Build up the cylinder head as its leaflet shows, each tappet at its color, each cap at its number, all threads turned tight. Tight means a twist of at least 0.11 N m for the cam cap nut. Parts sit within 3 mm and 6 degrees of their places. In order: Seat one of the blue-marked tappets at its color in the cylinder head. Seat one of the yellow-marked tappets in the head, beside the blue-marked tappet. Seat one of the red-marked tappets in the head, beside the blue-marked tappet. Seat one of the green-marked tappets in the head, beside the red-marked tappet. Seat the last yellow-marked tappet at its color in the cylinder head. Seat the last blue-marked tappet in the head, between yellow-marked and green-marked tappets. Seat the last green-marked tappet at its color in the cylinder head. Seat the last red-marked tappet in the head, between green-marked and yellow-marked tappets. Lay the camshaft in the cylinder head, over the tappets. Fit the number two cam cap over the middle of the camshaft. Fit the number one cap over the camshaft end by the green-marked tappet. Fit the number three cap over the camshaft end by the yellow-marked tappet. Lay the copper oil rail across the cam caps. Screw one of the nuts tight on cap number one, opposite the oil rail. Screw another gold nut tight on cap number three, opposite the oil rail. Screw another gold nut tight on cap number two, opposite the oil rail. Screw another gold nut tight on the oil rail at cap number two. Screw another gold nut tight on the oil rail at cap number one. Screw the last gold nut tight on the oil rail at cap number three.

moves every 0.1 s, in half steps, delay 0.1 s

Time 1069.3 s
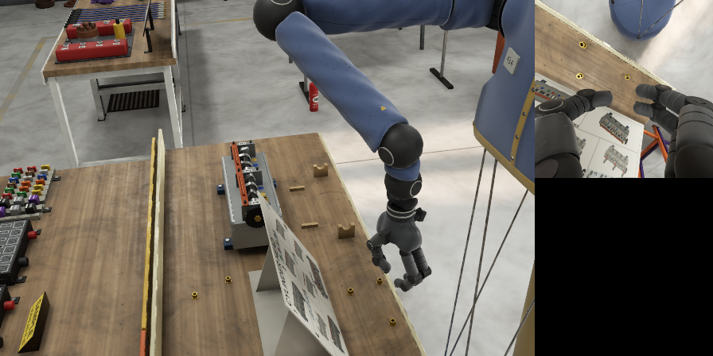C532 R559733512500600501560501420032t500472659i515526660m485526660e499593585

R510594493498476501500e501592502
R507580496498480501500e503582508
R503560498498486501500e503556508
R502542496498492501500e504536502
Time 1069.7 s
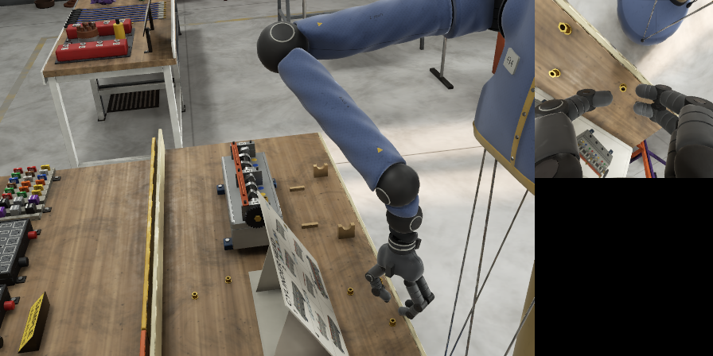C532 R560752510500600501574500432032t500472659i515526660m485526660e500612582

R503522498e503518501
hold
hold
hold
hold
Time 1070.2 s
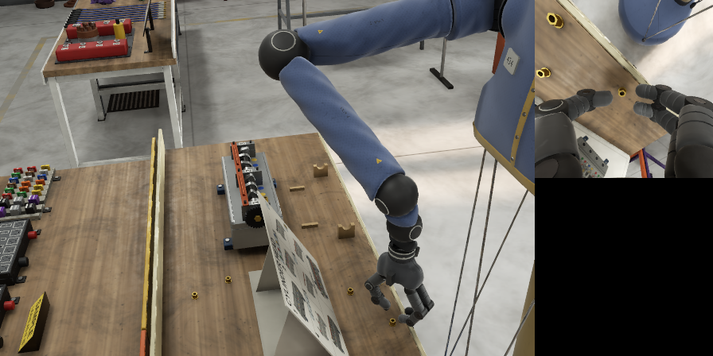C532 R560757510500600500575500434032t500472659i515526660m485526660e501616582

hold
R502510499t500506500i500496500m500496500
R501522502t500507500i500495500m500495500
R501526502i500495500m500495500
R501522502t500503500i500495500m500495500
